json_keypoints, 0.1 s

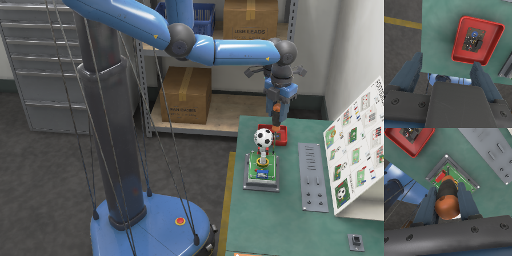R 477 252 206, 0 0 -100, 100 -1 0, 33. L 341 407 116, 1 0 -100, 59 -81 0, 84. Base. Camera 1123 -776 1045, -57 56 -60, 72 70 -3
{"right": {"points": [477.7, 252.3, 325.7, 450.9, 252.1, 205.7, 504.0, 251.4, 205.6]}, "left": {"points": [340.1, 407.0, 236.1, 371.2, 365.0, 116.1, 310.2, 449.3, 116.0]}, "base": [0.0, 0.0, 0.000]}

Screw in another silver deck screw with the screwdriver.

{"right": {"points": [477.1, 251.6, 328.8, 467.0, 249.5, 208.8, 486.8, 252.5, 208.8]}, "left": {"points": [341.1, 407.5, 235.6, 372.1, 365.5, 115.6, 311.1, 449.8, 115.5]}, "base": [0.0, 0.1, 0.000]}
